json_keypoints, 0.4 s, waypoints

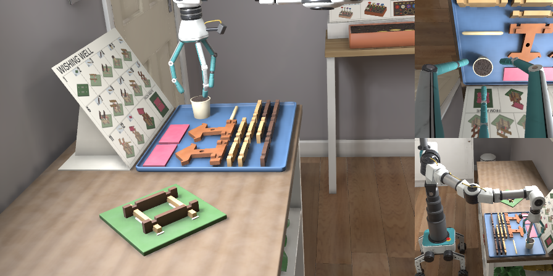R 667 -578 889, 0 1 -100, 52 85 0, 88, tips 0 -49 199, 44 25 199, -45 26 199. Base. Camera 315 948 1383, 20 -90 -38, -98 -18 -10
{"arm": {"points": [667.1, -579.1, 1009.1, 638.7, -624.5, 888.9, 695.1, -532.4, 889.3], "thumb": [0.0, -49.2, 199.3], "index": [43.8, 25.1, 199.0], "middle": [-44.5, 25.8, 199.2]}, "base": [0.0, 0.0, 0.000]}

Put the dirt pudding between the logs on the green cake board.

{"arm": {"points": [668.1, -581.4, 1002.2, 642.7, -622.5, 882.5, 692.5, -541.4, 881.9], "thumb": [0.0, -42.8, 199.3], "index": [36.9, 21.3, 199.0], "middle": [-38.6, 22.6, 199.3]}, "base": [0.1, -0.1, 0.000]}
